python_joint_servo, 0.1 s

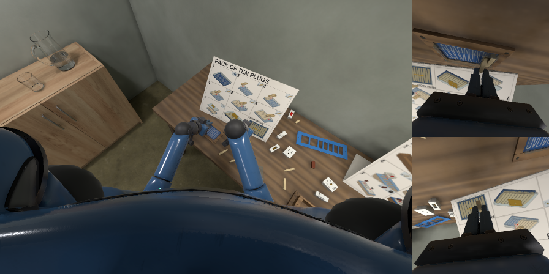R joints -26 -1 116 -31 -94 53, 486 -148 100, 48 -35 -81, 58 81 0, 8. L joints -14 -4 100 21 -52 -29, 541 38 37, 61 -44 -66, 59 81 0, 8. Torso joints 685. Base. Camera 92 6 789, 44 5 -90, 11 -99 0
right.servo_j([-0.450, -0.025, 2.016, -0.547, -1.647, 0.934])
right.gripper.move(0.008)
left.servo_j([-0.239, -0.062, 1.748, 0.370, -0.906, -0.501])
left.gripper.move(0.008)
torso.move(0.685)
base.move(0.000, 0.000, 0.000)

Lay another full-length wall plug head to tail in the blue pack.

right.gripper.move(0.007)
left.servo_j([-0.232, -0.067, 1.745, 0.377, -0.901, -0.512])
left.gripper.move(0.007)
